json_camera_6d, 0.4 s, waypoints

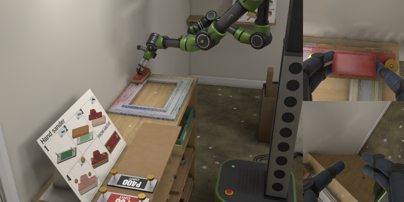R 227 -375 2411, -41 66 63, 88 9 47, 28, tips 0 -24 145, 12 22 146, -12 22 147. L -61 -200 2253, -44 74 52, 30 -42 86, 58, tips 0 39 145, 12 -37 146, -12 -35 146. Base. Camera 1781, -3 -89 -45
{"right": {"position": [0.227, -0.375, 2.411], "rotation": [-0.252, -0.743, 0.620, 0.879, 0.093, 0.469], "gripper": 0.028, "thumb": [0.000, -0.024, 0.145], "index": [0.012, 0.022, 0.146], "middle": [-0.012, 0.022, 0.147]}, "left": {"position": [-0.061, -0.200, 2.253], "rotation": [-0.849, -0.527, 0.036, 0.299, -0.423, 0.856], "gripper": 0.058, "thumb": [0.000, 0.039, 0.145], "index": [0.012, -0.037, 0.146], "middle": [-0.012, -0.035, 0.146]}, "base": [0.000, 0.000, 0.000]}

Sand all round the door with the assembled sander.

{"right": {"position": [0.227, -0.375, 2.410], "rotation": [-0.252, -0.745, 0.618, 0.879, 0.092, 0.469], "gripper": 0.029, "thumb": [0.000, -0.024, 0.145], "index": [0.012, 0.022, 0.147], "middle": [-0.012, 0.021, 0.146]}, "left": {"position": [-0.099, -0.146, 2.150], "rotation": [-0.849, -0.528, 0.027, 0.299, -0.436, 0.849], "gripper": 0.043, "thumb": [0.000, 0.010, 0.139], "index": [0.012, -0.012, 0.139], "middle": [-0.012, -0.013, 0.140]}, "base": [0.000, 0.000, 0.000]}
